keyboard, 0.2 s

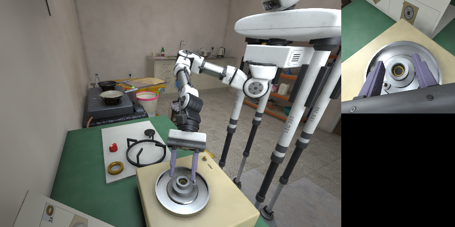R 44 335 306, -14 62 -77, -99 -1 17, 47. Base. Camera 471, 2 44 90, 100 -3 0

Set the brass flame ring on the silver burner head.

> a17 r10 w13 k7 j1 z31
